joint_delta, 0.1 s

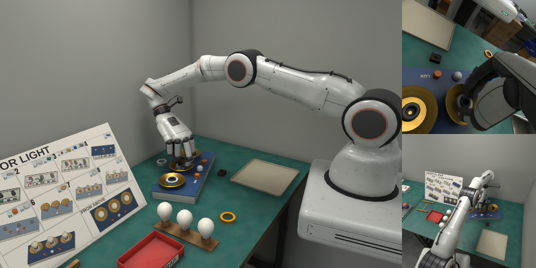R joints 13 70 42 -40 130 145, 651 -132 64, -1 -1 -100, -90 43 0, 29, tips 20 39 176, 33 88 178, 9 90 178, -14 59 87, -30 57 79. Torso joints 576. Base. Camera 151 775 594, 39 -84 -37, -91 -41 -1

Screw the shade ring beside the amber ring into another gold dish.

R505497507520487510485t502504499i500499499m500497499r500500499l501500500 B500500500
